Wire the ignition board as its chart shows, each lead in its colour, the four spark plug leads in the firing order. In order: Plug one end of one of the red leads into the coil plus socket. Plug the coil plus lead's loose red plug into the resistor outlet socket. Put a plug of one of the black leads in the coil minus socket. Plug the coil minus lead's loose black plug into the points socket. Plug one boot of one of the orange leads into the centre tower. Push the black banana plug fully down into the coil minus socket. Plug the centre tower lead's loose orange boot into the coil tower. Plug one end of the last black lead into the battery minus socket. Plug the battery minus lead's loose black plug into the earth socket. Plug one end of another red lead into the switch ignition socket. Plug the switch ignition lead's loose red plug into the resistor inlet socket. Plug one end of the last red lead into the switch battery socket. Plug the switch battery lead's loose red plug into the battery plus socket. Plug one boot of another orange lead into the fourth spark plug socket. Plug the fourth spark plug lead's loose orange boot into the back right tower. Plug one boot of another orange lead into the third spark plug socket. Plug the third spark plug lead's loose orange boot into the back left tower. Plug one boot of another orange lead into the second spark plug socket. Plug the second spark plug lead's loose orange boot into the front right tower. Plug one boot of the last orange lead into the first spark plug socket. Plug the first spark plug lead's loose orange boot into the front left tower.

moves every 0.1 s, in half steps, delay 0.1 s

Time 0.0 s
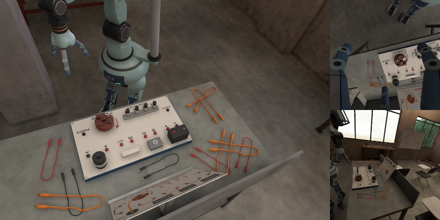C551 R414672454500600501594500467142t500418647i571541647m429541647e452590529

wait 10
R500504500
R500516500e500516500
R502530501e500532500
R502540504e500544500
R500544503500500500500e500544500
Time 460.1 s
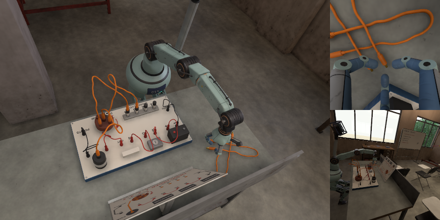C551 R595746394500600500412500452032t500476632i521512633m479512632e553684471

hold
hold
R501518506500502500500
R502538514500504500500
R503550520500506500500
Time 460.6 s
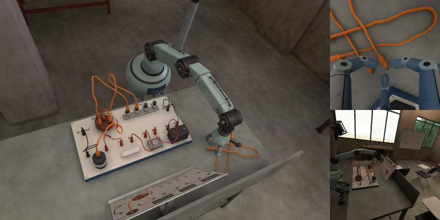C551 R595750395500600500411500454032t500476632i521512633m479512632e553684471

R501550518500506500500
R502538511
R500520503
R500508500
hold
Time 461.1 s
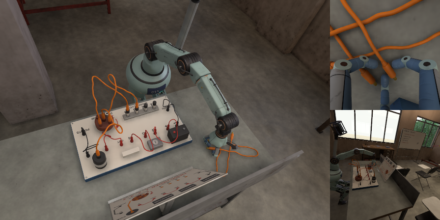C551 R595759399500600500410500457032t500476632i521512633m479512632e553681472

R500502500
Rt500503499i497498498m503498498
Rt500505498i494496497m506497497
Rt500505498i494496497m506497497
Ri495497498m505497498
Rt500503500
Rt500501502i503502503m497502503
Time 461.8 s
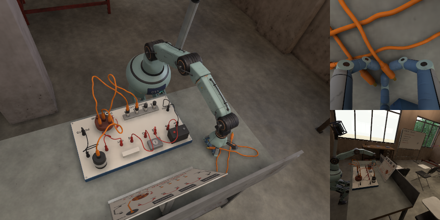C551 R595760399500600500410500457021t500481630i516509630m484509630e553681472

R500502500t500498501i500501501m500501501
Rt500500499i496498498m503499499
Rt500501499m505498498
Rt500503499i494497498m505497498
R500502500m505498498
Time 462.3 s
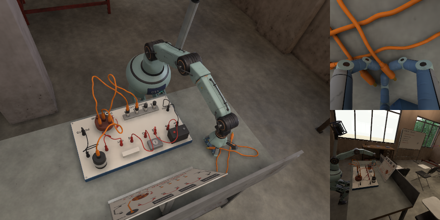C551 R595760399500600500410500457020t500481631i515508631m485508631e553681472

hold
hold
Rm504500499
hold
hold
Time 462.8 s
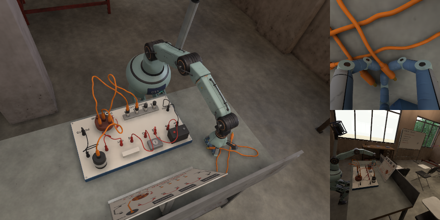C551 R595760399500600500410500457018t500482631i515508631m486507631e553681472

Rt500502499i495497497
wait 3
R500498500
R500492500
R500484500
R500480500
R500478500
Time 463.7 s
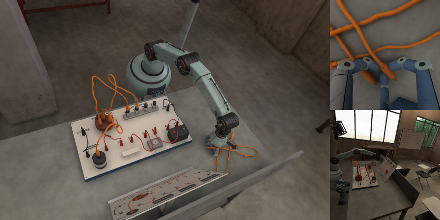C551 R595758399500600500410500457017t500483631i515508631m486507631e553680473

R500476500
R500476500
R500478500
R500484500m504501498
R500490500
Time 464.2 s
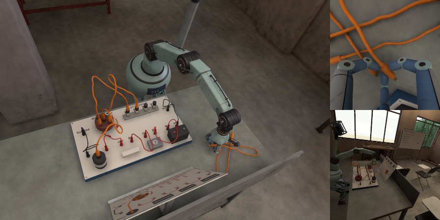C551 R595752399500600500410500457017t500483631i515508631m486507631e553679473

hold
R500498500
hold
hold
R503486500497498498500t500503499i493496496m505499498
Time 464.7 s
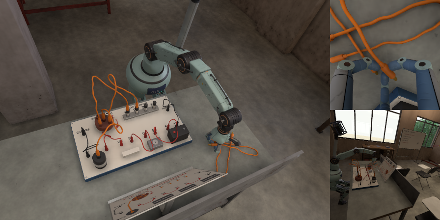C551 R595750399500600500410500457017t500483631i515508631m486507630e553679473

R507468500491494496500t500508496i487493492m511496494
R513444502485488494500t500511494i484491488m515494490
R520424503480484490500i483491487
R526402502474478488500i483490487m512497492
R530388503470472487500i483488487m510500495
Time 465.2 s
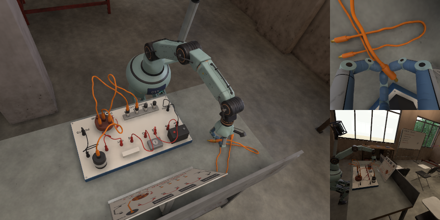C551 R599736398507599488415499448012t500486630i514509631m490503628e551668479

R533380502466466489500
R533380502462462494500i484488486
R533380502458458499500m511501495
R533382502458456503500
R535384504455454506500
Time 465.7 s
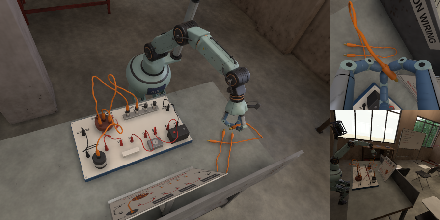C551 R608703398522588459438481424012t500486630i514509631m490503628e545651494

R536384502454456508500
R536380502451458508500i484487486m510502496
R533382502450460510500
R532382504449464514500
R528382506450470517500
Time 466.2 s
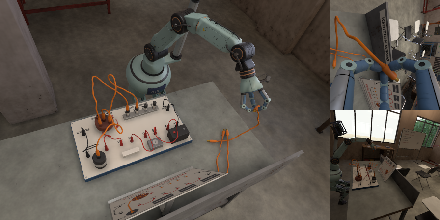C551 R618670398537567435474441424012t500486630i515508631m490504628e541642504

R527382508448474519500
R524380508446478519500i484488486m510503497
R522382507446482519500
R521386508447486520500
R518398509453490520500
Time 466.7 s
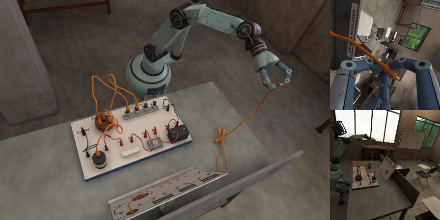C551 R625637399543537418503408460012t500486630i516508631m491504629e541639510

R515414506461492516500
R512440504470494510500i482488485m508503497
R507462500481496506500
R504480501
hold
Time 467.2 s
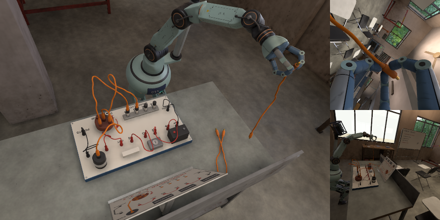C551 R629618401545518413515402488012t500486630i516508631m491504629e542639511

hold
Rt501507495m508504498
hold
hold
hold
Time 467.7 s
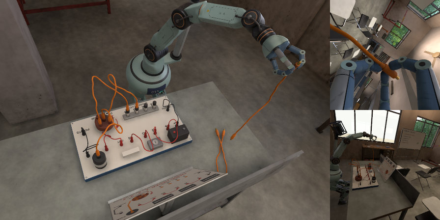C551 R629618401545518413515402488012t500486630i516508631m491505629e542639511

hold
hold
Ri482488483m507504498
hold
hold
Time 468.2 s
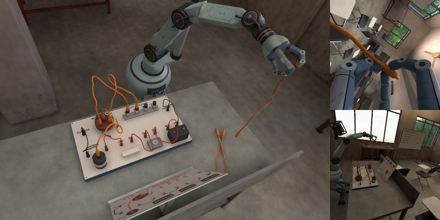C551 R629618401545518413515402488012t500486630i516508631m491505629e542639511

hold
Rm507505499
hold
hold
hold
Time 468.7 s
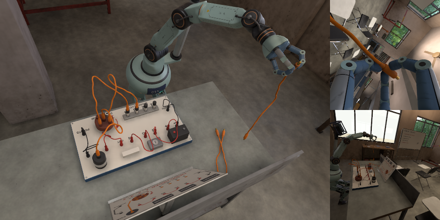C551 R629618401545518413515402488012t500486630i516508631m491505629e542639511

hold
Rt501506496m506505499
hold
hold
hold
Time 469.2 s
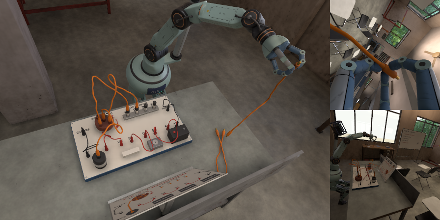C551 R629618401545518413515402488012t500486630i516508631m491505629e542639511

hold
hold
hold
hold
hold
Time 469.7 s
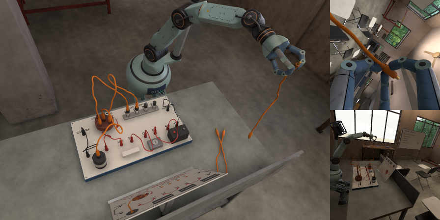C551 R629618401545518413515402488012t500486630i516508631m491505629e542639511

hold
hold
hold
hold
hold
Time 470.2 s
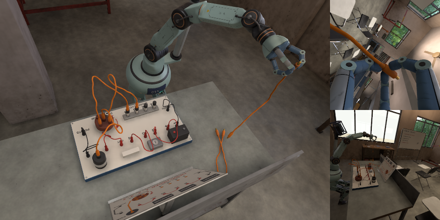C551 R629618401545518413515402488012t500486630i516508631m491505629e542639511

Rt501506496i481488482
hold
hold
hold
hold
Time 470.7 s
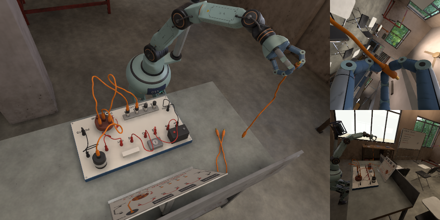C551 R629618401545518413515402488012t500486630i516508630m491505629e542639511

hold
hold
hold
hold
hold
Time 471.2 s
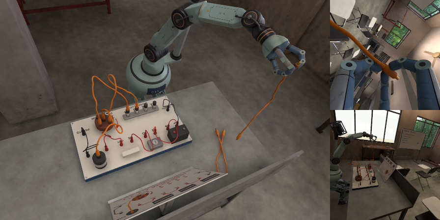C551 R629618401545518413515402488012t500486630i516508630m491505629e542639511

hold
hold
hold
hold
hold
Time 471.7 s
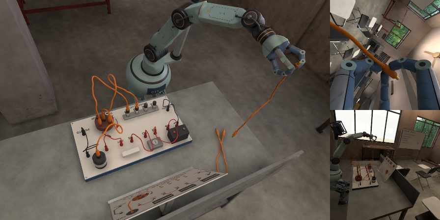C551 R629618401545518413515402488012t500486630i516508630m491505629e542639511

hold
hold
hold
hold
hold
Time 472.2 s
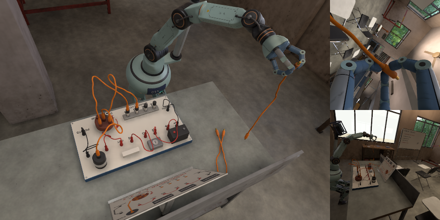C551 R629618401545518413515402488012t500486630i516508630m491505629e542639511

hold
hold
hold
hold
hold
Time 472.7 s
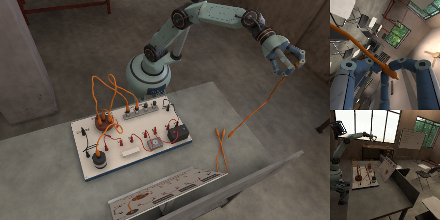C551 R629618401545518413515402488012t500486630i516508630m491505629e542639511

hold
hold
hold
hold
hold
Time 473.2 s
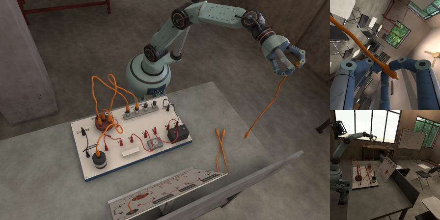C551 R629618401545518413515402488012t500486630i516508630m491505629e542639511

hold
hold
hold
hold
hold
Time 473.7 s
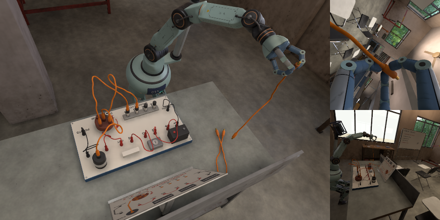C551 R629618401545518413515402488012t500486630i516508630m491505629e542639511

Rt501505497i481488481m507506499
hold
hold
Rt500511494i481490489m513493490
hold
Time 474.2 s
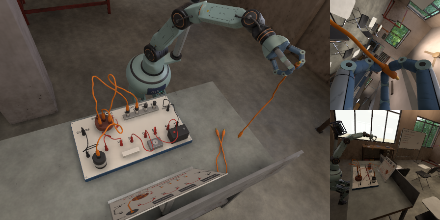C551 R629618401545518413515402488012t500486630i515508630m490505630e542639511

hold
hold
Ri482487485
hold
hold
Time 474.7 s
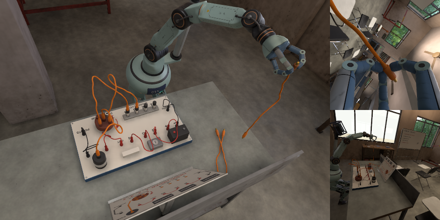C551 R629618401545518413515402488009t500488630i513511632m492500628e542639511

hold
hold
hold
hold
hold
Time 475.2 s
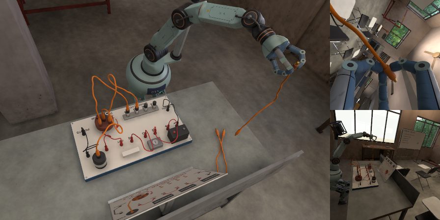C551 R629618401545518413515402488009t500488630i513511632m492500628e542639511

hold
hold
hold
hold
hold
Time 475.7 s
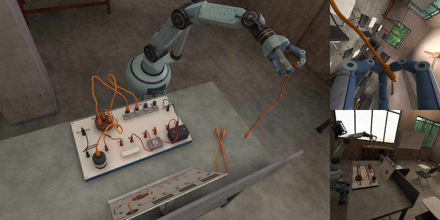C551 R629618401545518413515402488009t500488630i513511632m492500628e542639511

hold
hold
hold
hold
hold
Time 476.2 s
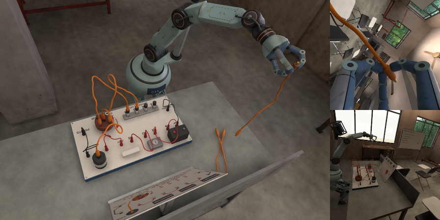C551 R629618401545518413515402488009t500488630i513511632m492500628e542639511

hold
hold
hold
hold
hold
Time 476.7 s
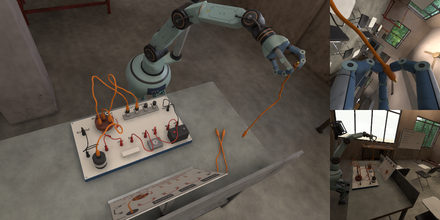C551 R629618401545518413515402488009t500488630i513511632m492500628e542639511

Ri483486486m512499493
hold
hold
hold
hold
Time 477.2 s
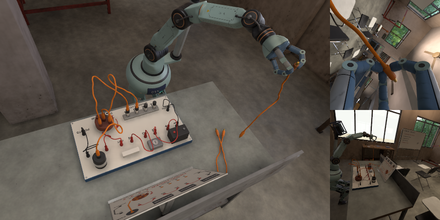C551 R629618401545518413515402488009t500488630i513511632m492500628e542639511

hold
hold
hold
hold
hold
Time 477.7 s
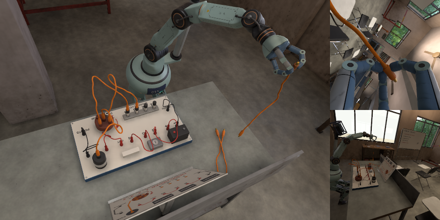C551 R629618401545518413515402488009t500488630i513511632m492500628e542639511

hold
hold
hold
hold
hold
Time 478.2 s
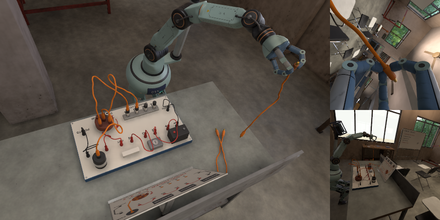C551 R629618401545518413515402488009t500488630i513511632m492500628e542639511

hold
hold
hold
R490500510498498506500
R477502520496494515500
R461500538495490524500
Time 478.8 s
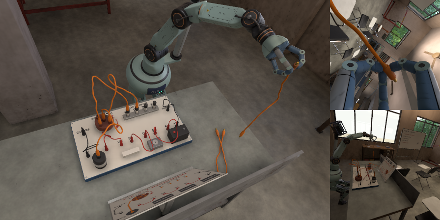C551 R628618401546518413517402488009t500488630i513511632m492500628e541639512

R449502552494486531500
R432504567491482538500
R421504578488478546500
R420506580487478548500
R428514573486480549500i483485486
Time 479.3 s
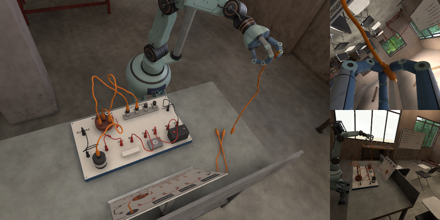C551 R613620417551526418547412502009t500488630i513511632m492500628e523629527

R436522562485484554500
R446530552485486556500
R460538540486490559500
R467546530488494563500
R472548524486494565500
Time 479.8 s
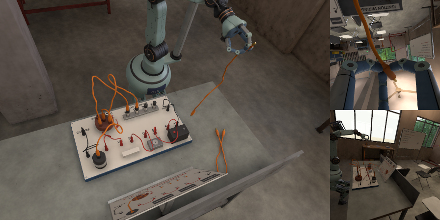C551 R596627434547539421582448523009t500488630i513511632m492499628e507627541

R473550522488494566500
R476548519488492566500
R479546514489490564500
R480544510492488564500
R480542507494486565500
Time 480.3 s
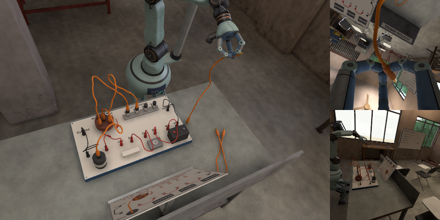C551 R588641439525551418594508533009t500488630i513511632m492499628e504627540

R479542504496484565500
R482540504496484565500
R482540504499484564500
R482540504501484566500
R476542505502484564500
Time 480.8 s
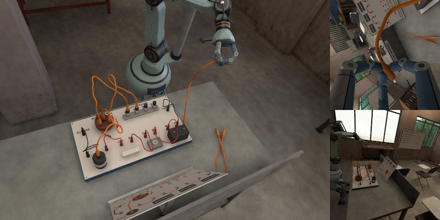C551 R582652441504557418566561545009t500488630i513511632m492499628e506627538

R469546504506486565500
R460550507508490566500
R454554508511494566500
R447556510512498564500
R440558510513502562500
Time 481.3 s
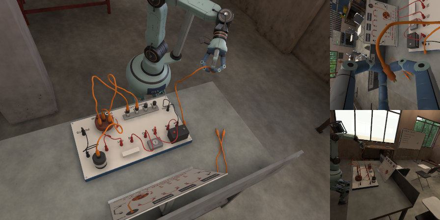C551 R571665442478556420513583554009t500488630i513511632m492499628e510628535

R434560511514506555500i484484485m512500492
R428560509510512547500
R422560507504518535500
R417564508499522524500
R410566507495526514500
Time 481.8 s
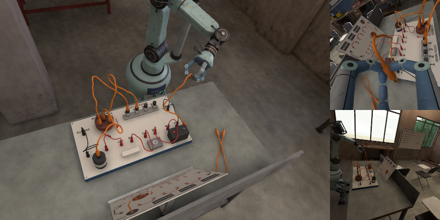C551 R551681445447545428479575563009t500488630i513511632m492499628e514628533

R406566505491528508500
R406566505488528506500
R409566502489526504500
R417564500489524504500
R421564498489522504500
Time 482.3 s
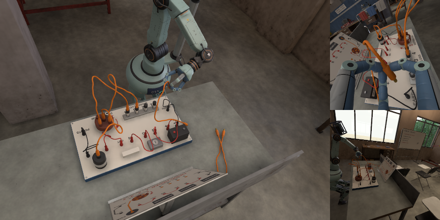C551 R525699447427534440486578561009t500488630i513510632m492499628e518628532

R426562495490518503500
R432558494490516503500
R440556493493514502500
R449552492496512502500
R462542491496508502500
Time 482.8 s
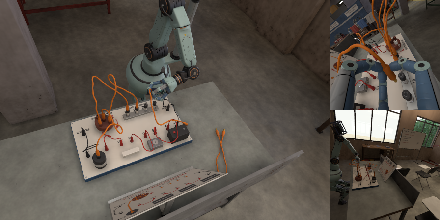C551 R505715446417526451493583555009t500488630i513510632m492499628e526632521

R475534494497504500500
R486522495
R494512495
hold
R500502500
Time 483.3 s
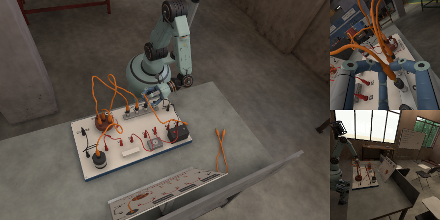C551 R498723444415524454494584554009t500488630i513510632m492499628e529635513

hold
hold
hold
R499502502498500499500
R499506502
R499508502497500500500
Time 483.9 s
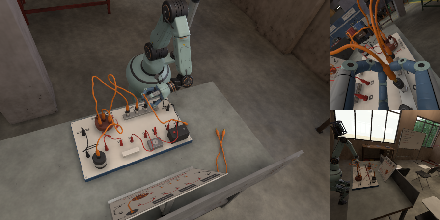C551 R498724444415524453495584553009t500488630i513510632m492499628e529635513

R498508499
R498508496
R498508496
R498508499
R500504500
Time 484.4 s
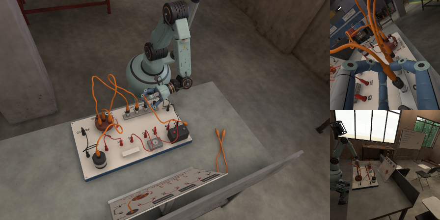C551 R498726444415524453495585552009t500488630i514510632m492499627e530636511

Rm512501493
hold
hold
R503500502t500507495i485486487m509502495
R506500505t500506496i487487489m508503497
R509502504t500505497i488488490m507504498
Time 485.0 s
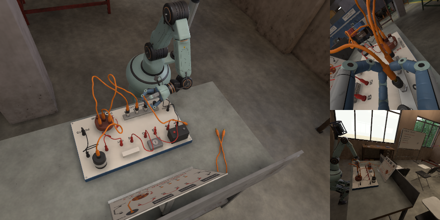C551 R498726444415524453495585553009t500488630i514510632m492499628e531636510

R508502503t500504498i489489491m506504499
R505500504i489489491
Rt500503498i489490491m505504498
Ri490490491
hold
